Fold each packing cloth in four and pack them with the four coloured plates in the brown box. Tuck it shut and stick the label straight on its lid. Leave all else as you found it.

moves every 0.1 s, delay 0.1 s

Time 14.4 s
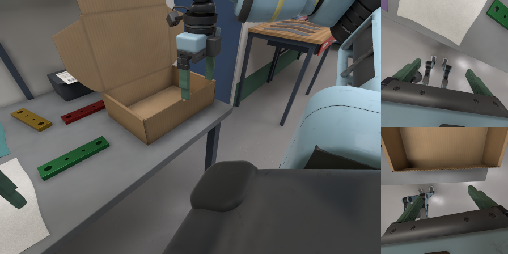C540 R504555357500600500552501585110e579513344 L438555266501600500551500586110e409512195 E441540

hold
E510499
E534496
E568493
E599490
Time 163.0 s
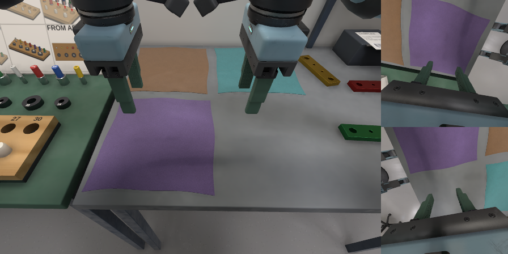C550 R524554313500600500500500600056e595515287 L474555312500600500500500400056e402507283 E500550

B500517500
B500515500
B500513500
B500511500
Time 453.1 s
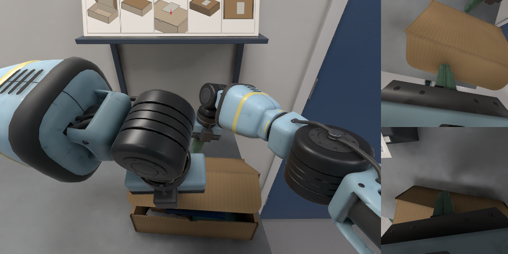C536 R501612363472595489594530519000e550554300 L491581305500594534600499503000e414528295 E500536

hold
hold
R500501496
R499501491e521495503
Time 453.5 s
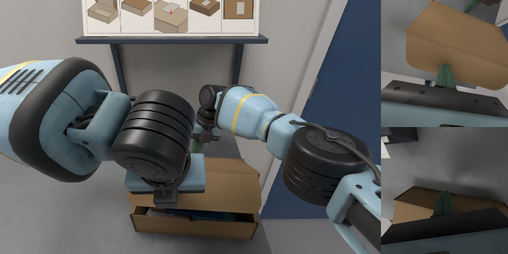C536 R501612363472595489594530519000e550554300 L491581305500594534600499503000e414528295 E500536

R500500489
R500500490
R500501494
hold
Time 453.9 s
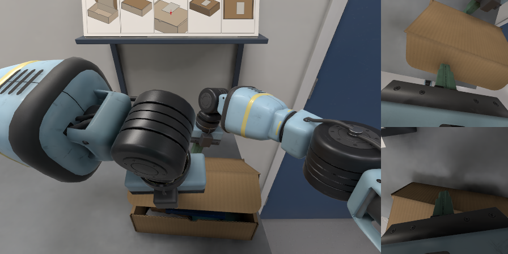C536 R501612359472596490594529519000e558552301 L491581305499594534600499503000e414528295 E500536

hold
R500500498 L500502501
R500500497499499500500 L501504500
R499500494 L501506499
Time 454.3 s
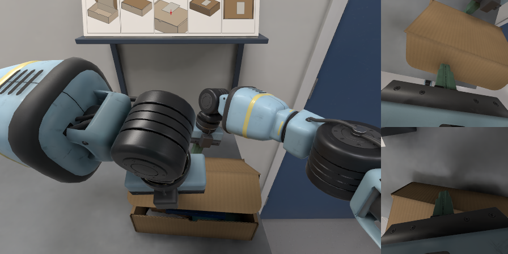C536 R501612359472596490594529519000e560552301 L491581305500594534600499503000e414528295 E500536

R499500491499498500500 L501507497500499500500
R498501489 L502508497
R498501489499498501500 L502509497500499500500
R498501488 L502510497500498500500
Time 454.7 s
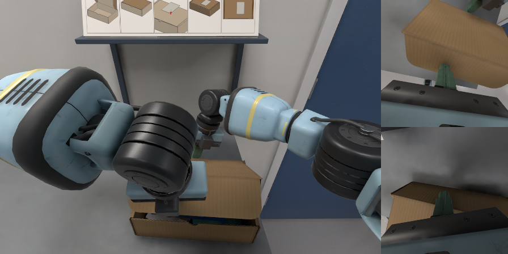C536 R501612356472596490593529520000e562552301 L491584303499594533600499504000e415529295 E500536

R497501487499498500500 L502510498
R497501488499498500500 L501509498500499500500
R497501489498498500500 L501508498500499500500
R498501491498498500500 L501507499
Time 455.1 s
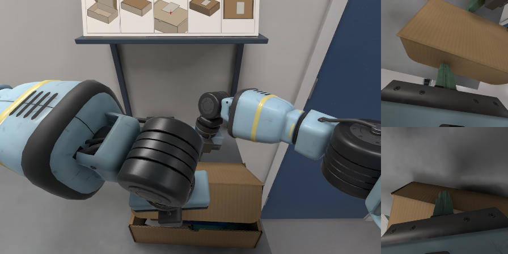C536 R500612353472596490593529522000e567551301 L492588301498594533600499506000e417531296 E500536

R498501492 L501505501500499500500
L501503502
hold
hold
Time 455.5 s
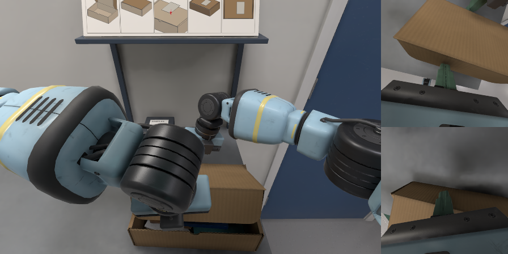C536 R500612352472596489593529523000e567551301 L492589300498594533600500507000e417532297 E500536

hold
L500502502
L500503502
L500505503
L500508503
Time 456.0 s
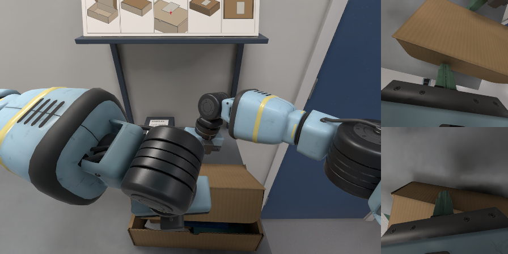C536 R500612352472596489593529523000e567551301 L492590300498594533600499507000e417532297 E500536

L500509503
L500509502
L501509501
L500509501
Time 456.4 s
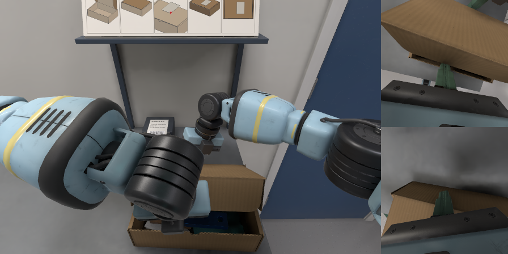C536 R500612351472596489593529523000e567551301 L492593301498594533600499507000e417534297 E500536

L500508501
L500508500
L500507499
hold
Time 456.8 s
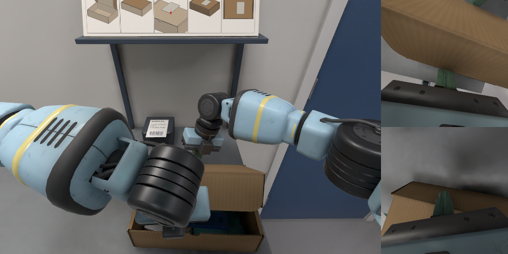C536 R500612351473595489593529523000e567551301 L493596301498594533600499507000e418536297 E500536

L500502500
hold
hold
hold
R499499502
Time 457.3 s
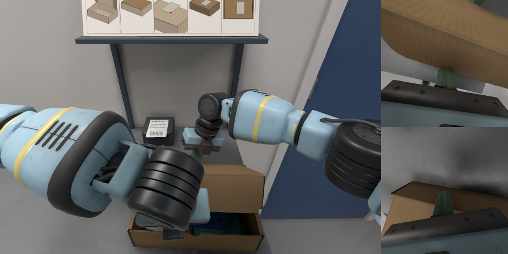C536 R500612351472595489593529523000e567551301 L493597300498594533600499507000e418537298 E500536

R499497504
R500490504500499500500
R501484503501498499500
R501479501502497498500
